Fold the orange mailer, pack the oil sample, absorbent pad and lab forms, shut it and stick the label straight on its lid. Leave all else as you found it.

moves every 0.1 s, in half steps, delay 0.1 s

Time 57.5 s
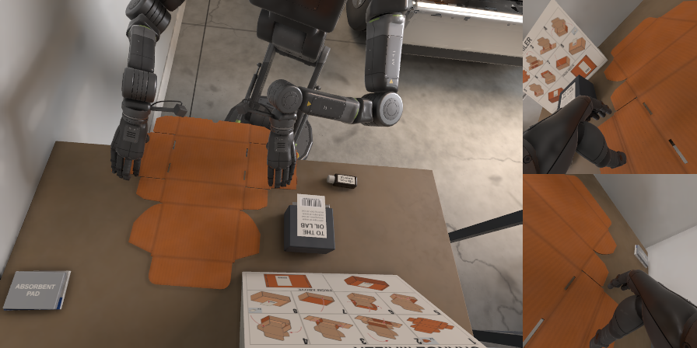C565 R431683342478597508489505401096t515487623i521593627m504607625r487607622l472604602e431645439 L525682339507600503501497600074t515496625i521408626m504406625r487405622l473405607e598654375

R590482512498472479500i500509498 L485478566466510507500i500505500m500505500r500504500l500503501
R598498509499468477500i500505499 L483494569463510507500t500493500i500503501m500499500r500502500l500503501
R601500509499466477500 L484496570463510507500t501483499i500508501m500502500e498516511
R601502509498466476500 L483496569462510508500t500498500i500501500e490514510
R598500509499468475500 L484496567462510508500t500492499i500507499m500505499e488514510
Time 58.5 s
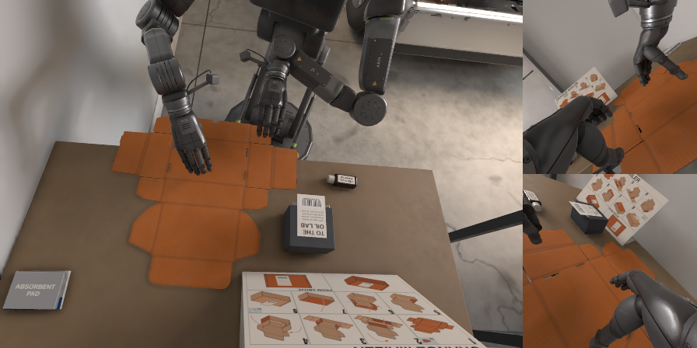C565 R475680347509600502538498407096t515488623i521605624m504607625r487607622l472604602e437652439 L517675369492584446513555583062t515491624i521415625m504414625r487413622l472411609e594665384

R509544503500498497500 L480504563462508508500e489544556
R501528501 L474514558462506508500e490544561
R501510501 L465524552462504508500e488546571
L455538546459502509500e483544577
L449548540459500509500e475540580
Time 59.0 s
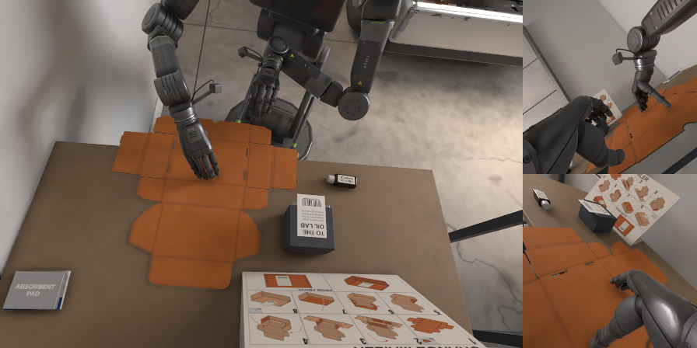C565 R478689347512599502540497409096t515488623i521605624m504607625r487607622l472604602e439655441 L509678384483559421513581557064t515493624i521414625m504414625r487413622l472411609e590678403

L445556536461500510500e465536582
L442556528464500510500e458528581
L434556507469500507500e446518573
L431548480477500504500e435504543
R500498500 L439532451489500503500e438490499
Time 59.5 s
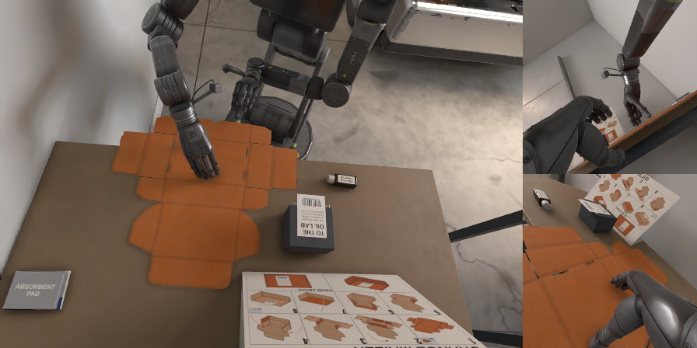C565 R478688348512599502540497409096t515488623i521605624m504607625r487607622l472604602e439655441 L494690389480531407506595530064t515493624i521414625m504414625r487413622l472411609e578684420

L454514438e451482474
L476502453
L494498480
hold
hold
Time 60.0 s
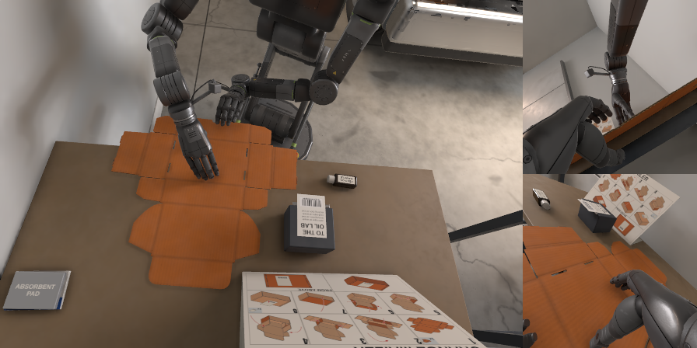C565 R478688347512599502540497409096t515488623i521605624m504607625r487607622l472604602e439655441 L485693379480528406505596527064t515493624i521414625m504414625r487413622l472411609e571682417

hold
R503502500
R503508500
R503512500
R501512501
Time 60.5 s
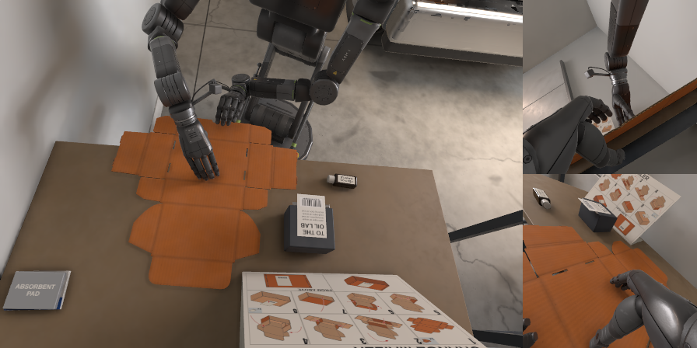C565 R478690347512599502540497409096t515488623i521605624m504607625r487607622l472604602e439656441 L486693379480528406505596527064t515493624i521414625m504414625r487413622l472411609e572682417

R501512501
R501516501
R501520501m500500501
R501524501
hold
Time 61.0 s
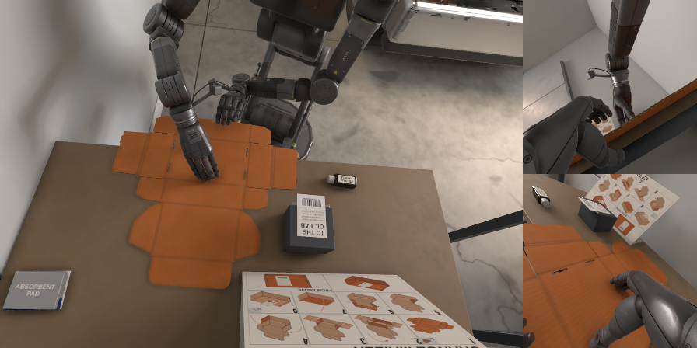C565 R478691347513599500540495409096t515486622i521605624m504606625r487607622l472604602e439656441 L486693380480528406505596527064t515493624i521414625m504414625r487413622l472411609e572682417

Rt500502501
hold
Rt499503501
hold
R502526504t499504501m499502501 L501494496500502500500
R502528504 L505476491500508500500
L511456485500514500500
Rt500505502 L515440481501516499500
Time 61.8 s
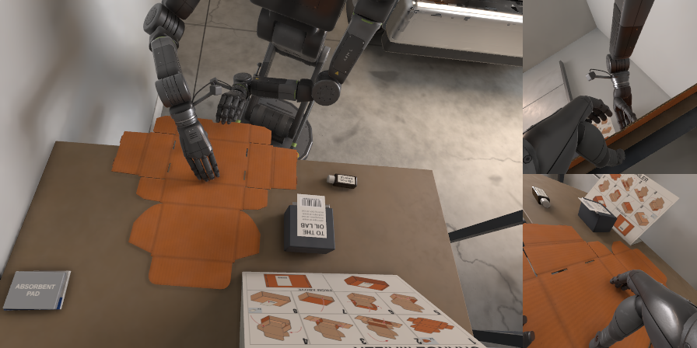C565 R478690347512599500540495409096t515486622i521605624m504606625r487607622l472604602e440657441 L486690379477527407506596527064t515493624i521414625m504414625r487413622l472411609e573682415

L516438477506514497500
R500530503t500506502m500502501 L516438471508508497500
L517440464511504497500
Rt499506502m500502501 L515444454511500497500t497492500e520486464
L511454447511498497500t495489500
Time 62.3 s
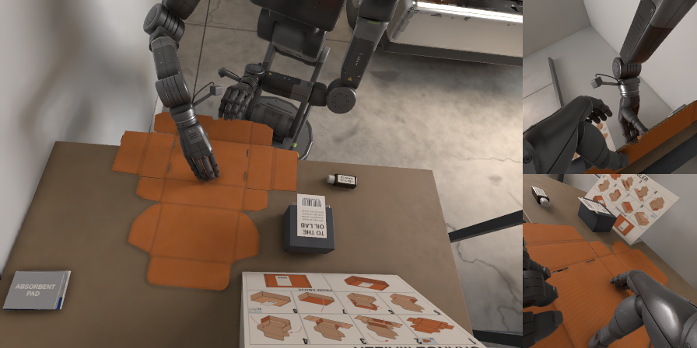C565 R478690347512599500540495408096t517488623i521605624m504608625r487607622l472604602e440656441 L490675373470536412512593534072t519501624i521414625m504414625r487413622l472411609e585679405

L508466447508498497500t495487500
Rt497504501 L508478453507500498500t494487500
Rm500499501 L507486466504500498500t494487500
L506494481t494487500
Rt496503501m501498501 L515504498503498497500
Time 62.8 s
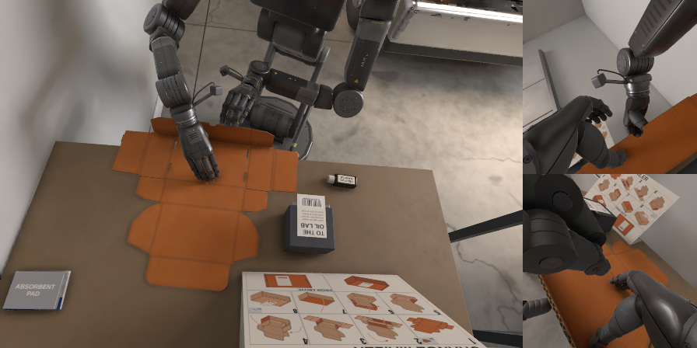C565 R478690347512599500540495408096t516488623i521605624m503608625r487607622l472604602e440657441 L491670365470541414513591539065t516494624i521414625m504414625r487413622l472411609e587677400

L533512509507498495500t496490500
L556524519513498495500
Rt496503501m501497502 L573532524517500494500t497496500e567504513
L580538523517500494500t498499500e575500513
Rt495503501 L570536516514498494500t499501500e566498512
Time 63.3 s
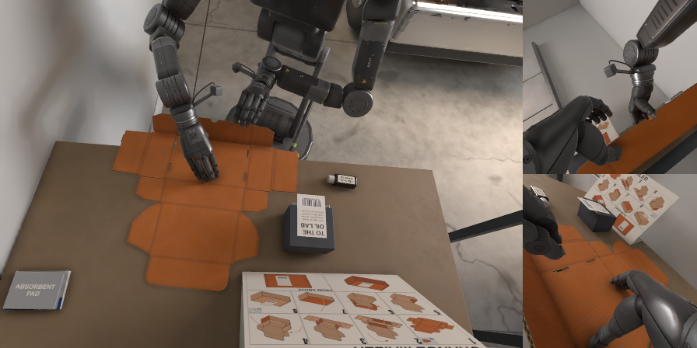C565 R478690347512599500539495408096t516488623i521605624m503608625r487607622l472604602e440657441 L505675371472551418517586548057t512486624i521414625m504414625r487413622l472411609e600678403

Rm501497501 L541526508508498497500t500503500
Rm501497501 L514510502504500498500t502504500
Lt503505500
Rm502496501 Lt503505500
hold
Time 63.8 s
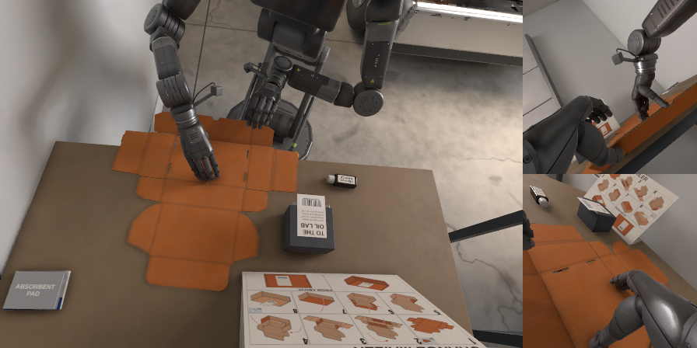C565 R479690347512599500539495408096t516487623i521605624m503607625r487607622l472604602e440657441 L510679373473554420518584551061t514490624i521414625m504414625r487413622l472411609e605678404

hold
Rt495505501 L498502496
L497504494
L495504493
Rm502495502
L498500496
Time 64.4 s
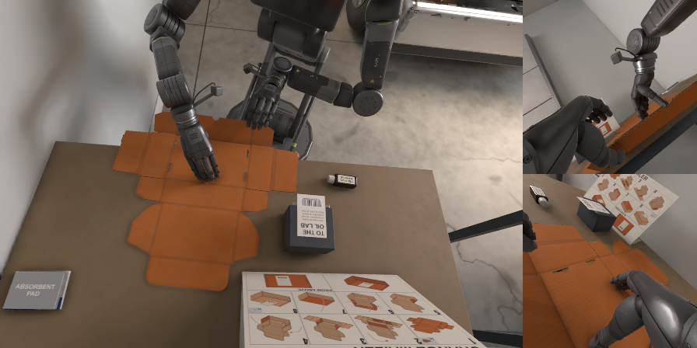C565 R479691347512599500539495408096t515487623i521605624m503607625r487607622l472604602e440657441 L510679372473554420518584551064t515492624i521414625m504414625r487413622l472411609e604678404

hold
Rt495506501
Rm503494502 L503502497499500501500
L525510496487500505500
L549518494479502508500
L560512488475504509500
Rt494507501 L553496481476506508500
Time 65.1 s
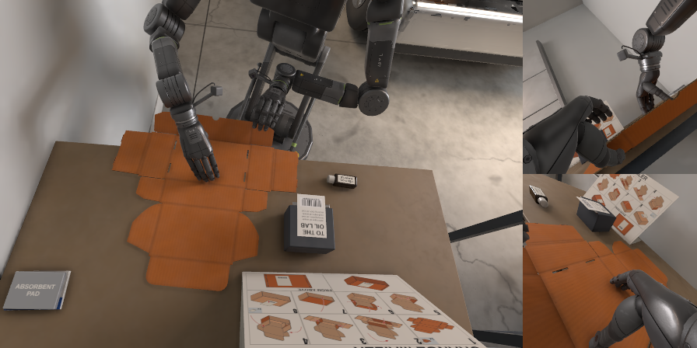C565 R478690347512599500539495408096t516487623i521605624m504608625r487607622l472604602e440657441 L518681371470543415514590541064t515492624i521414625m504414625r487413622l472411609e613676404

Rm502493501 L526472469485506505500e534472472
Rt494508502 L499452460494508503500e516472463
L467442459501512501500e493476458
R497532506 L446448464507514498500
Rt495508501m501494502 L428462474514516494500t500497500
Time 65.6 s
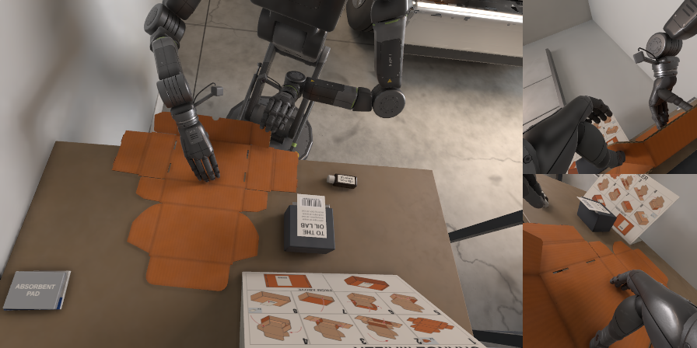C565 R479691347512599500539495408096t515487623i521605624m505606625r487607622l472604602e440657441 L516671363462538416515592535066t514495624i521414625m504414625r487413622l472411609e616670396

L420478486521516489500t501497500
L421500497524516486500t502496500
Rt495507501m500495503 L428518507525512485500e444504486
Rt495506501 L442530512522508488500e454504493
L459530514517506491500e467506500
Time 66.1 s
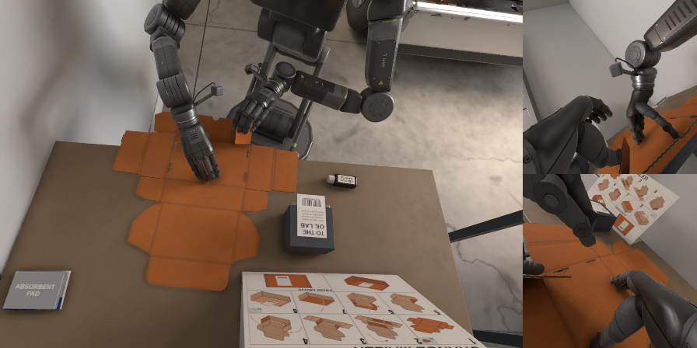C565 R479690347512599500539495408096t515487622i521605624m505606625r487607622l472604602e440657441 L498671363458557429529582549062t514491624i521414625m504414625r487413622l472411609e603670392

Rm499494502 L479522508510504495500t502500501
hold
L510492493497498503500t502501500
L525480485490492505500t502502500
L545472481483486509500
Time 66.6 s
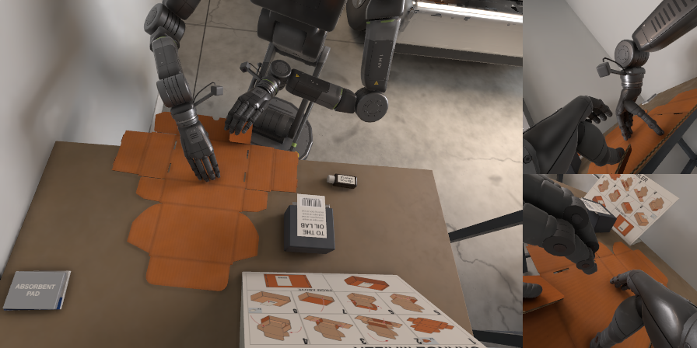C565 R479690347512599500540495408096t515487622i521605624m505606626r487607622l472604602e440657441 L497673364458559431530581551061t516490625i521414625m504414625r487413622l472411609e602671392

Rm499495501 L559474481476482514500
L566484488472478515500t500502500e535504516
L566498499472476512500t499501500e528508520
L561510508474476511500e521510525
Rt496506501m499496502 L553516511476478508500
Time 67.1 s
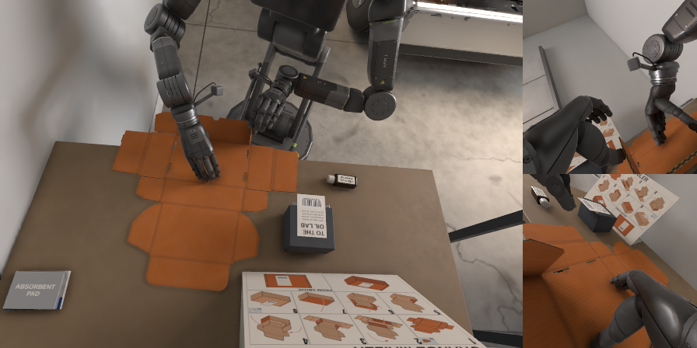C565 R479690347512599500540495408096t514487622i521605624m504606625r487607622l472604602e440657441 L514668362468537413512593535064t516493625i521414625m504414625r487413622l472411609e610672397

L533512506485486505500t499500500
hold
hold
Rt497506500
hold
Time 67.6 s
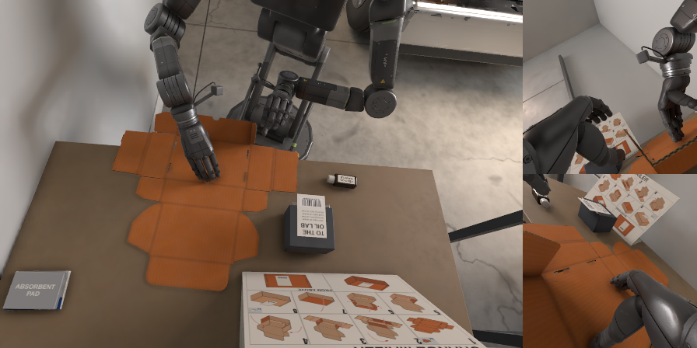C565 R479690347512599500540495408096t514487622i521605624m504606625r487607622l472604602e440656441 L518670364472530409508595529064t515493625i521414625m504414625r487413622l472411609e612673399

hold
hold
Rm499495501
hold
Rt498505501
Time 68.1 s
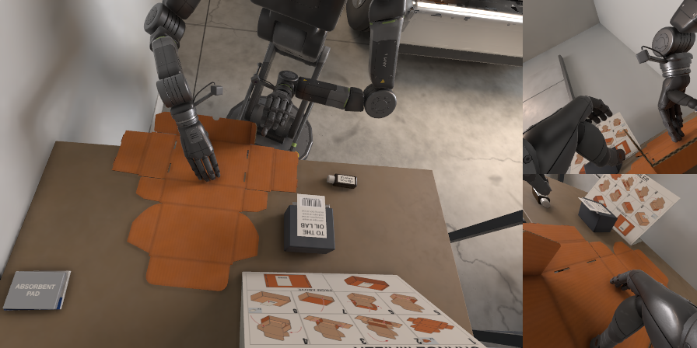C565 R479690347512599501540496409096t515487622i521605624m504607625r487607622l472604602e440656441 L518670363472530409508595529064t515493625i521414625m504414625r487413622l472411609e611673399

hold
hold
Rt498506501
hold
Rm499495502
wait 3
L527516506508490497500
L550534514514480497500
L550566514506476497500
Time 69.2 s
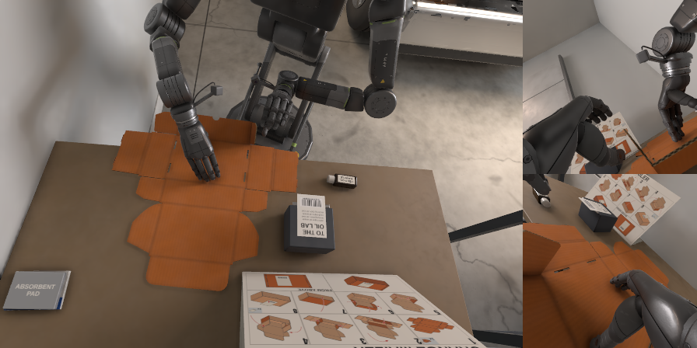C565 R479690347512599501540496409096t515487622i521605624m504607625r487607622l472604602e440656441 L520670364474531409508595530064t515493625i521414625m504414625r487413622l472411609e612674400

L528590502492476500500e480526536
L505590480482480502500e460522520
L491566459482486502500
L487526444489494498500
Rm498494502 L489492444497498492500
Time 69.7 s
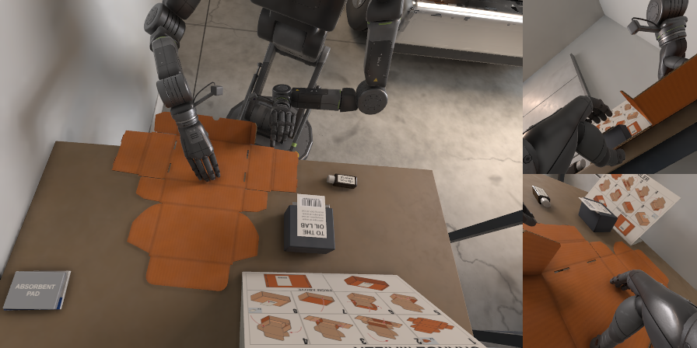C565 R479690347512599501540496409096t515487622i521605624m504607625r487607622l472604602e440656441 L527689361491524403502597524064t515493625i521414625m504414625r487413622l472411609e607678406

L493462463499500483500
L494442483499500477500
L487424496499500472500
L474410498497500468500e503480467
L452408502496500466500e477484465
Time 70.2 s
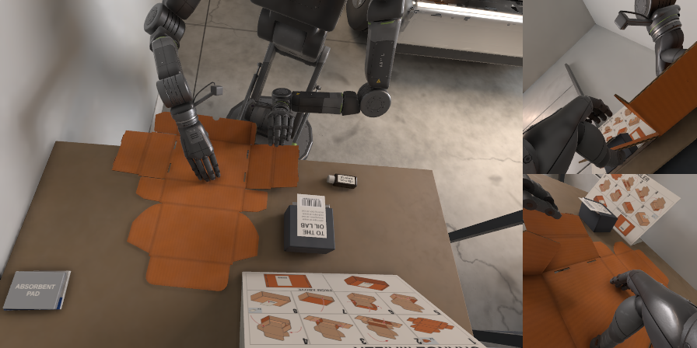C565 R479690347512599500540496409096t515487622i521605624m504607625r487607622l472604602e440656441 L525676355496524403519595523066t515495625i521414625m504414625r487413622l472411609e609674399

L431416504496500469500t500497500e449492469
L415440506498500479500t500496500e426502483
L411468505499500486500
L417490504
L435500502t501497500
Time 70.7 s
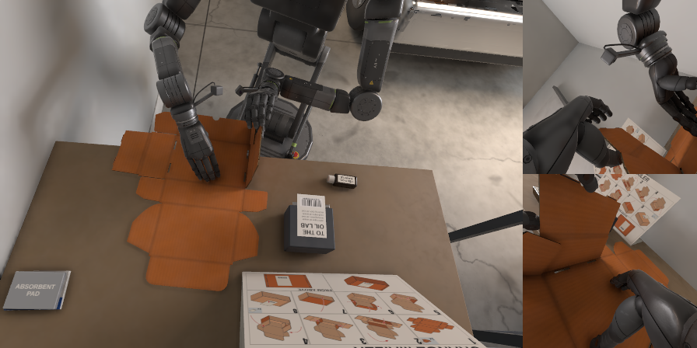C565 R479690347512599500540496409096t515487622i521605624m504607625r487607622l472604602e440656441 L509661357501523403537590521065t514493624i521414625m504414625r487413622l472411609e596674395

L460502501t502497500
L486502498
R497532503 L513500495
L537500493t502499500
L570502492502500504500t502500500e569492490
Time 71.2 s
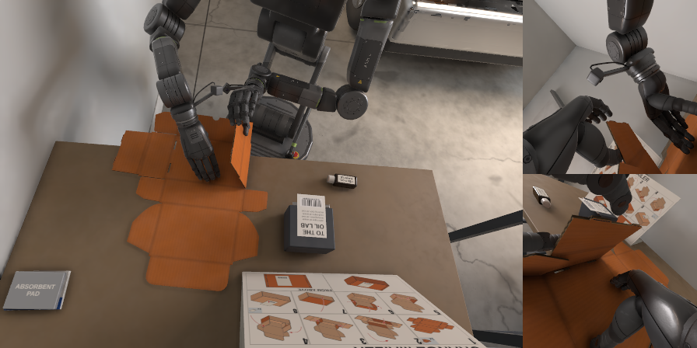C565 R479690347512599500540496409096t515487622i521605624m504607625r487607622l472604602e440656441 L502661358501522403538590521062t514491624i521414625m504414625r487413622l472411609e591675396

L596508496502500510500
Rm499494502 L601514517501500514500t501501500
L592518539503500517500t501502500
L567506543512500517500t500502500
L542492534525500515500t499501500e532504519
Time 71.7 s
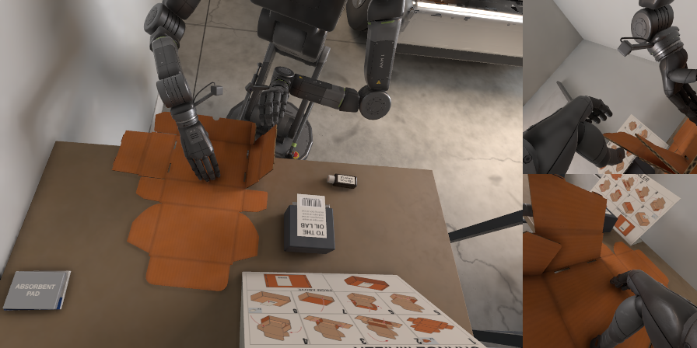C565 R479690347512599500540495409096t515487622i521605624m504607625r487607622l472604602e440656441 L522663361498523403531593522062t516491624i521414625m504414625r487413622l472411609e608674398

L517478508534500510500t499501500e507500504
L504472487540500507500e491500495
L496466475541500506500e481498488
L495466473541502506500
L495466473541502506500
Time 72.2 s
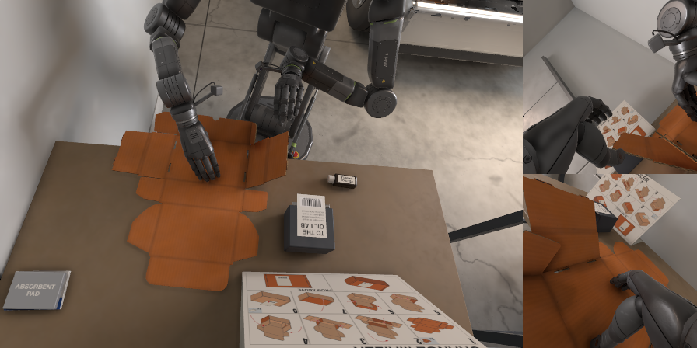C565 R479690347512599500540495409096t515487622i521605624m504606625r487607622l472604602e440656441 L527658363494552415522584550064t515493624i521414625m504414625r487413622l472411609e610674398

L496466475541502506500
L496468472540502504500
L495470468540504504500
L494476456540510501500
L491480445537516499500e490470458
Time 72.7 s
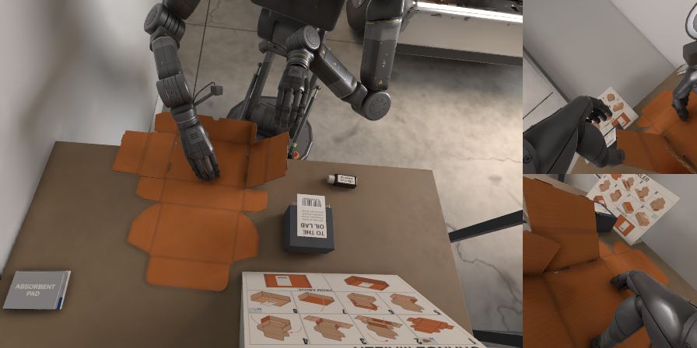C565 R479690347512599500540495409096t515487622i521605624m504606625r487607622l472604602e440656441 L526651358489577438520563575064t515493624i521414625m504414625r487413622l472411609e601672393

L490490431531524493500
L489498421527530492500
L488506416522534491500
L487510411519536491500
L485514410519536491500
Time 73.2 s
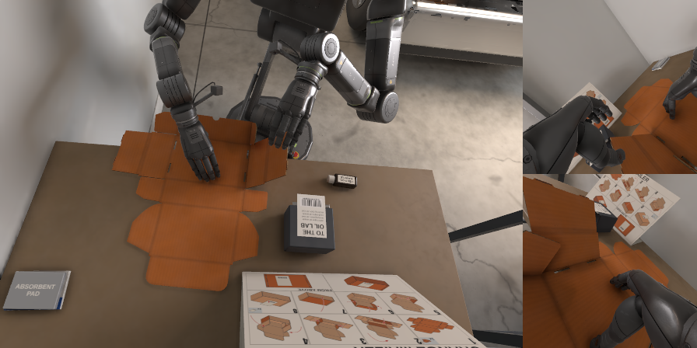C565 R479690347512599500540495409096t515487622i521605624m504606625r487607622l472604602e440656441 L524650341484591461542542581064t515493624i521414625m504414625r487413622l472411609e606662383

L485514410517536491500
L485518413514538494500
L488526416510540498500
L493538425504540504500
L498546438496538510500
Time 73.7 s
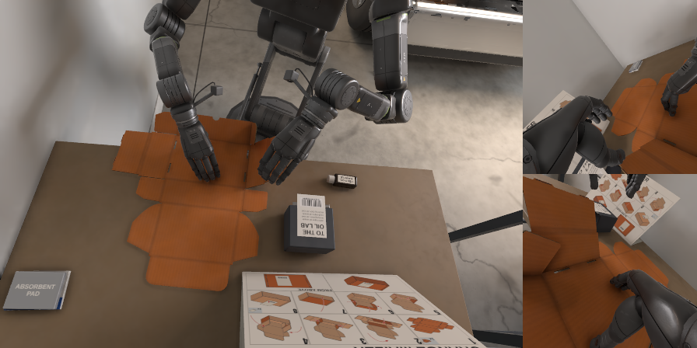C565 R479690347512599500540495409096t515487622i521605624m504606625r487607622l472604602e440656441 L521653323480595477566530569064t515493624i521414625m504414625r487413622l472411609e609655377

L503554453491536516500
L506558467487534520500
L508562474487530523500
L506562476485528525500
L505566480487522523500
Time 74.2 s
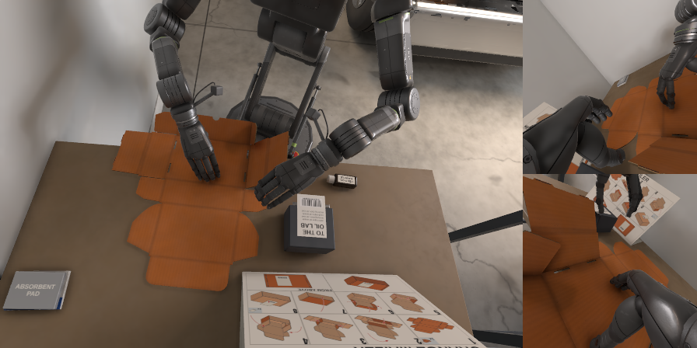C565 R479690347512599500540495409096t515487622i521605624m504606625r487607622l472604602e440656441 L521665313461590480578544544064t515493624i521414625m504414625r487413622l472411609e615656380

Rm498494501 L502570489487516523500
L500578497488510524500
L497574500490506523500
Rm498495502 L497552500495504514500
L496522499497502506500
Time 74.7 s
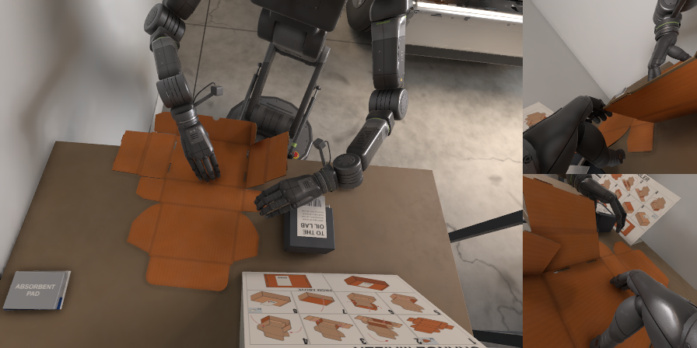C565 R479690347512599501540496409096t515487621i521605624m504606625r487607622l472604602e440656441 L522681311441577477572564529064t515493624i521414625m504414625r487413622l472411609e612666389

hold
hold
hold
L499500499
hold
Rm499495502
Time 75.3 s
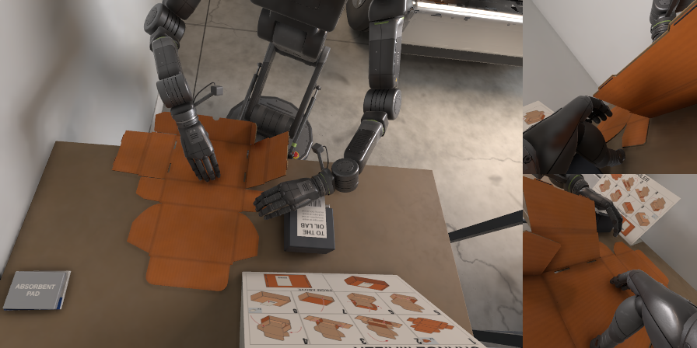C565 R479690347512599500541495409096t515487621i521605624m504606625r487607622l472604602e440656441 L522684311439575476570566527064t515493624i521414625m504414625r487413622l472411609e611668390

hold
hold
hold
hold
hold
hold
hold
Rm499496502
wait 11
Rm498496501
hold
hold
hold
hold
R497530506497500500500
R496528507489500500500m499497502 L497500497
R495526509482500502500 L496500499
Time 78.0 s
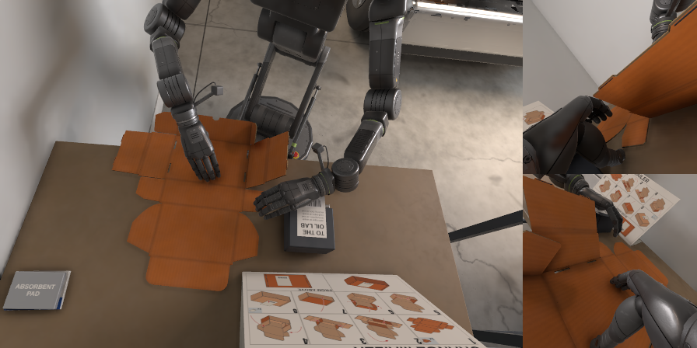C565 R479690347511599497541493409096t514486621i521605624m503606626r487607622l472604602e439657442 L522684311439575476570566527064t515493624i521414625m504414625r487413622l472411609e611668390

R495526509477500501500 L494500500
R495526509479500499500 L494500500500500497500
R496526507479500499500m499497500 L493500499
R496528504482500499500m499497500 L484500499
R496528504 L475502501
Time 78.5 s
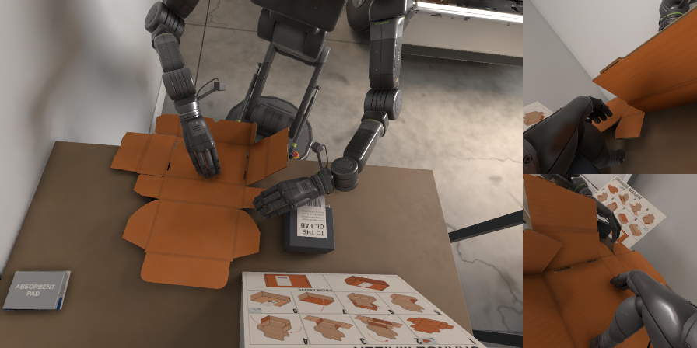C565 R479689348509598481541479411096t514487622i521605624m504606626r487607622l472604602e438661449 L520684311439576476571565527064t515493624i521414625m504414625r487413622l472411609e610667390

R496530502493498496500 L466502501
R494530500497498497500 L462500500
R494532497506500497500 L467498500501502499500
R496534496514500497500m500497500 L479494499
R496534496521500495500 L489492498500504497500
